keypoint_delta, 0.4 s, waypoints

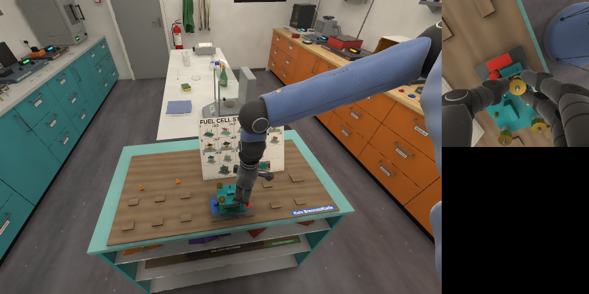R 89 625 410, 0 100 1, -35 1 -94, 12, tips 0 -18 176, 15 16 177, -15 16 178. Base. Head -4 42. Camera 754, 0 67 74, 100 0 0

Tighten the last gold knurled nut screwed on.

R502500499507500478493499521t500515494i500490497m500488495 B500500500 E499500
